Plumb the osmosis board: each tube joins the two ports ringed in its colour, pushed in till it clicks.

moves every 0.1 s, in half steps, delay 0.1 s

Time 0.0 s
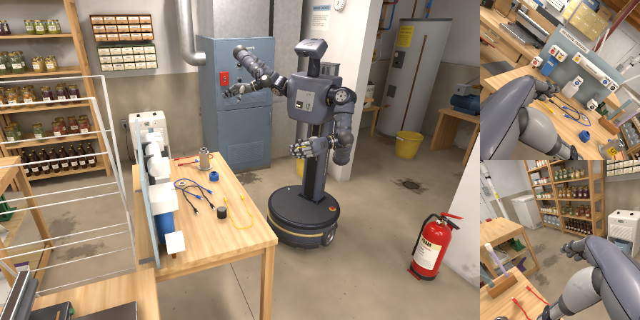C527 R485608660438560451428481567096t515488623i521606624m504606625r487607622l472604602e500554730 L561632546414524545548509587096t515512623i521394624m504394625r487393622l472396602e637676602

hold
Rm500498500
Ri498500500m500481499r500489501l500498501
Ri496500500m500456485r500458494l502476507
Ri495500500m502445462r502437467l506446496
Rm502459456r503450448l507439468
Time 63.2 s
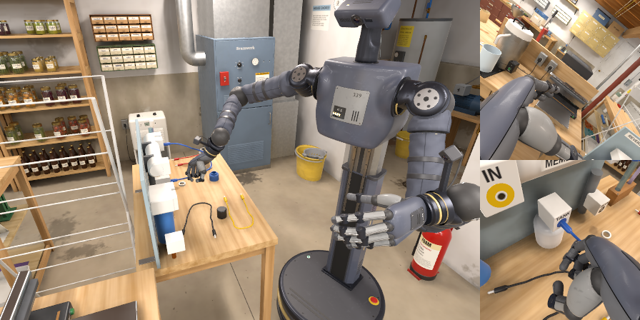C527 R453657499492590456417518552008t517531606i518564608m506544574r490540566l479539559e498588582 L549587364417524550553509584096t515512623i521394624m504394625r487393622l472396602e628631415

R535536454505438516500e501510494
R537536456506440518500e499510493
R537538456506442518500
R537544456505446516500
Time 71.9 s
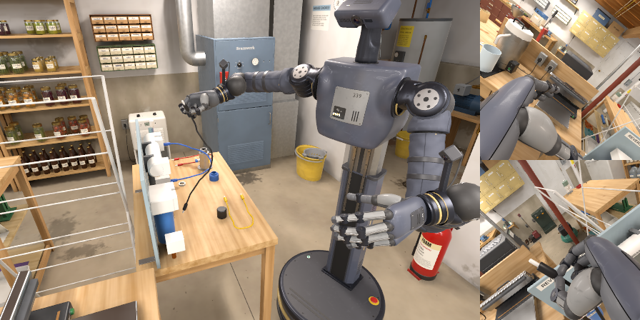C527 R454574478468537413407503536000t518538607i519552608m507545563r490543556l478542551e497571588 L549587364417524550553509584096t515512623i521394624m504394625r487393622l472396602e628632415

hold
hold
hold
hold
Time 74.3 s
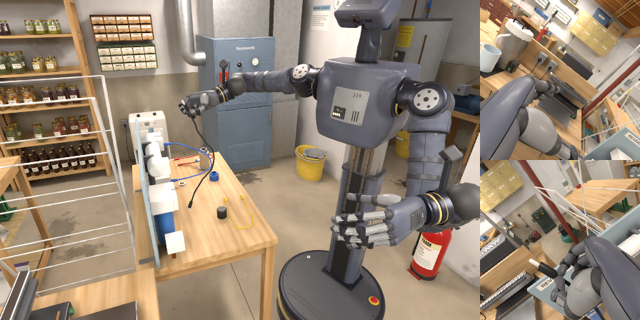C527 R454574478468537413407503536000t518538606i519552608m507545563r490543556l478542551e497571588 L549587364417524550553509584096t515512623i521394624m504394625r487393622l472396602e628632415

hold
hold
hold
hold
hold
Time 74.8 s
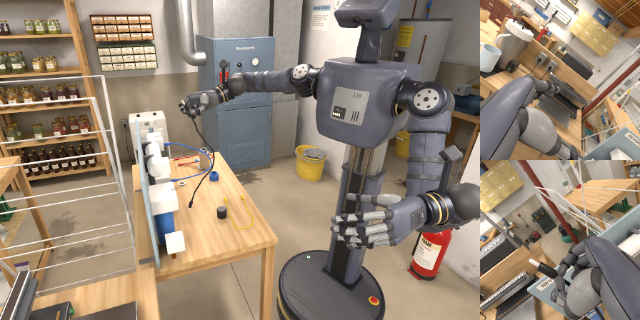C527 R454574478468537413407503536000t518538606i519552608m507545563r490543556l478542551e497571588 L549587364417524550553509584096t515512623i521394624m504394625r487393622l472396602e628632415

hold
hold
R501498502500500497500
R504498502
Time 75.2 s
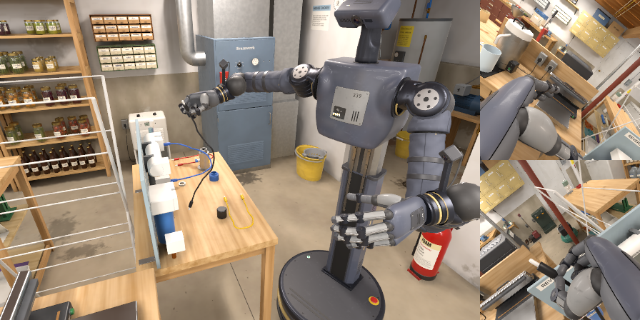C527 R454574478468537413407503536000t518538606i519552608m507545563r490543556l478542551e497571588 L549587364417524550553509584096t515512623i521394624m504394625r487393622l472396602e628632415

R509496505502502493500
R513492510503502490500
R521490517503502488500
R528488523505504483500
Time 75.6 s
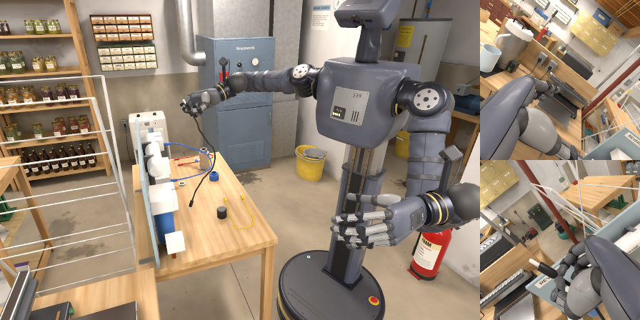C527 R456573479469540414407508537000t518538606i519552608m507545563r490543556l478542551e498569589 L549587364417524550553509584096t515512623i521394624m504394625r487393622l472396602e628632415

R535486531506506478500
R541484539505508474500
R545482551505512471500
R548480561507514469500
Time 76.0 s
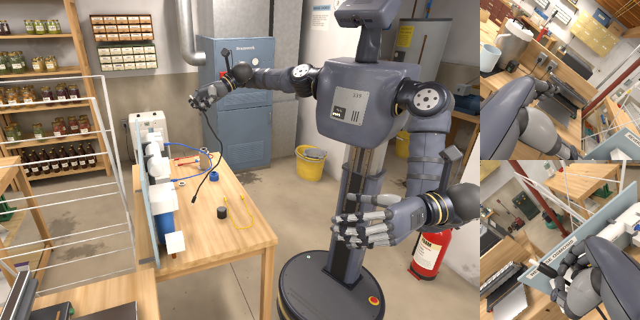C527 R464570487472548417412523542000t518538606i519552608m507545563r490543556l478542551e500564593 L549587364417524550553509584096t515512623i521394624m504394625r487393622l472396602e628632415

R549480573507518469500
R548480584507522469500
R544482595509526473500
R537484603509530475500e571454551
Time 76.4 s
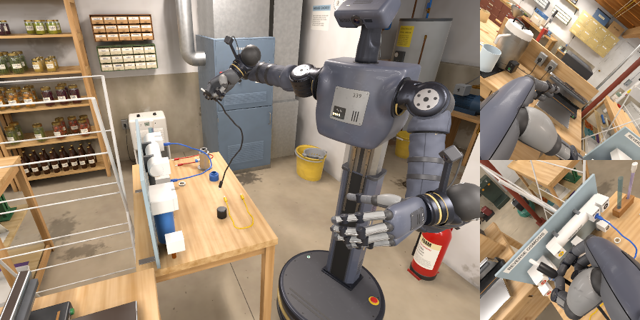C527 R475566504472558423427538556000t517538606i519552608m507545563r490543556l478542551e510554603 L549587364417524550553509584096t515512623i521394624m504394625r487393622l472396602e628632415

R527486609510532480500
R513490614512534486500
R497494616514536492500
R484498616514536499500
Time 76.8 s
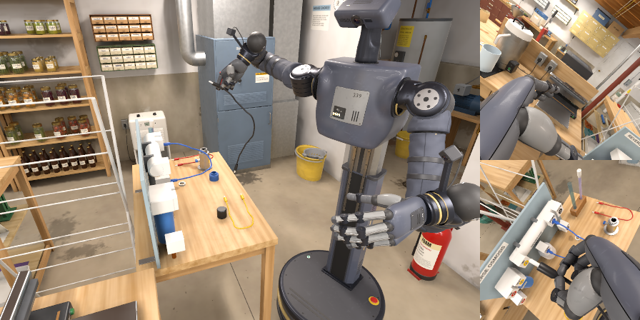C527 R479564528462567436448542575000t517538606i519552608m507545563r490543556l478542551e531545614 L549587364417524550553509584096t515512623i521394624m504394625r487393622l472396602e628632415

R469502613515534503500
R455506609515532509500t503521486i504480485e568486515
R441512600517528515500t503523484i505479483e549490510
R429518588518522519500e529492505
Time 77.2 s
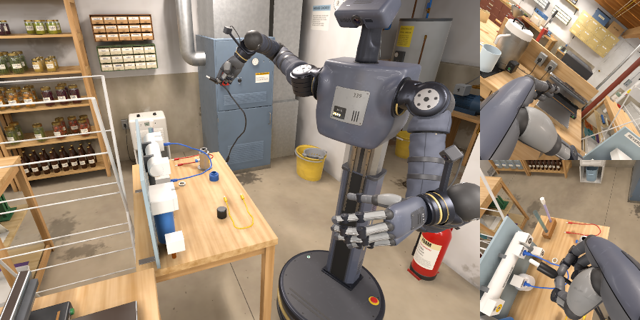C527 R472565553446571455467532589000t518538607i519552608m507545563r490543556l478542551e547541619 L550587364417524550553509584096t515512623i521394624m504394625r487393622l472396602e628632415

R420526573516516523500
R416534561514510525500
R417544547512506521500i505478482
R420556534512502519500
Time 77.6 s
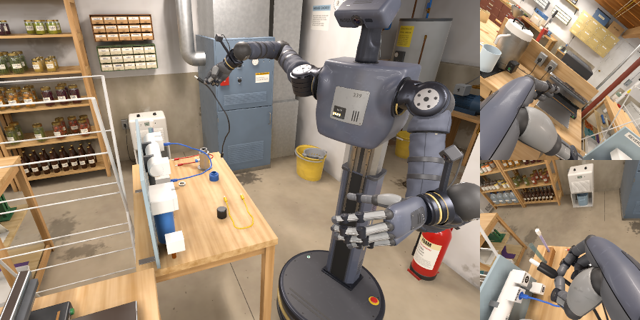C527 R454571569431565469473517595000t517538607i519552609m507545563r490543556l478542551e547540619 L549587364417524550553509584096t515512623i521394624m504394625r487393622l472396602e628631415

R429566520513498513500
R439576510513494507500
R446584499511492501500t504523483
R454592490512490496500
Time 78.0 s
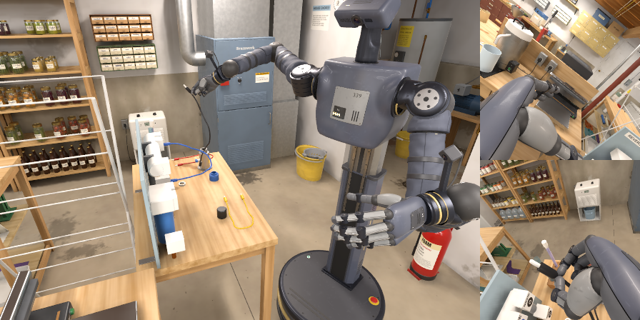C527 R440586574427563473470506595000t517538607i519553609m507545563r490543556l478542551e538543617 L549587364417524550553509584096t515512623i521394624m504394625r487393622l472396602e628631415

R466598483513490487500
R478602479514492479500
R492606476515496468500
R501604479519500460500
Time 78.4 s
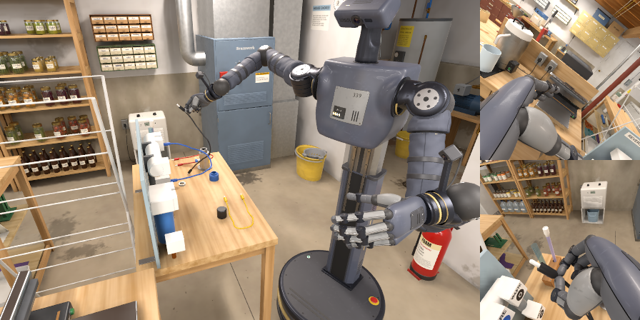C527 R433608571437573475464501593000t517538607i519553609m507545563r490543556l478542551e524547612 L549587364417524550553509584096t515512623i521394624m504394625r487393622l472396602e628631415

R497592480519502460500t503522485i505479483
R484580480516502462500t503521486i505480483m500500499r500500499
R475562481512500470500t503519487i504481485
R472544484508500478500t502515491i503485489l500501499
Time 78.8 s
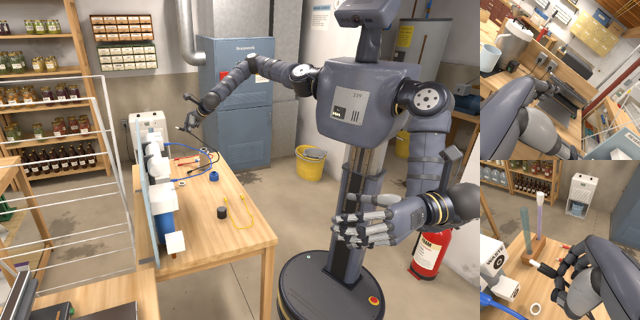C527 R432628567461591485465500594000t517538607i519553609m507545562r490543556l478542551e510557603 L549587364417524550553509584096t515512623i521394624m504394625r487393622l472396602e628631415

R477526490505500486500t502512493i503487491
R486512495502500493500
R495502497l500500501
hold
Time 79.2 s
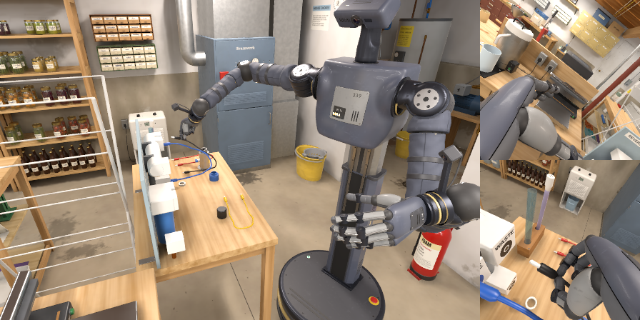C527 R428633565470595488465500594000t517537607i519553610m507545562r490543555l478543550e506561600 L549587364417524550553509584096t515512623i521394624m504394625r487393622l472396602e628631415

hold
hold
hold
Rm500500501
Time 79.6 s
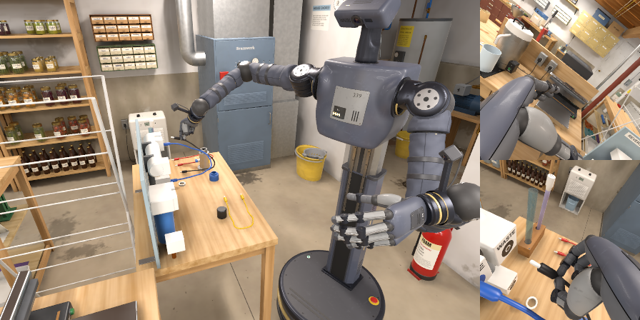C527 R428633565470595488465500594000t517537607i519553610m507545562r490543555l478542551e506561600 L549587364417524550553509584096t515512623i521394624m504394625r487393622l472396602e628631415

hold
hold
hold
hold
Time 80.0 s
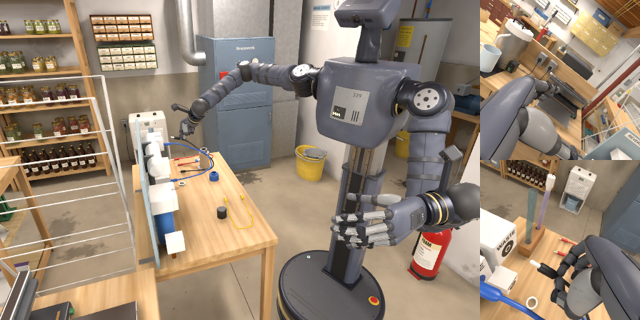C527 R428633565470595488465500594000t517537607i519553610m507545563r490543555l478542551e506561600 L549587364417524550553509584096t515512623i521394624m504394625r487393622l472396602e628631415

hold
R496498501503500495500
R489496499506502488500
R482494496508506478500
